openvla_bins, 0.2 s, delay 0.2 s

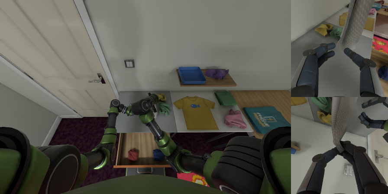R 37 5 721, -1 -9 100, -92 38 2, 0, tips 0 2 142, 12 0 146, -12 -3 144. L -34 110 868, 80 -4 60, 42 75 -51, 22, tips 0 20 146, 12 -18 146, -12 -19 146. Base. Head 0 55. Camera 1738, 0 -57 -82

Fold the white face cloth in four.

128 128 128 128 128 128 0 128 128 128 128 128 128 128 128 128 128 128 128 128 128 128 45 128 128 128 128 128 128 128 128 128 128 128 128 128 128
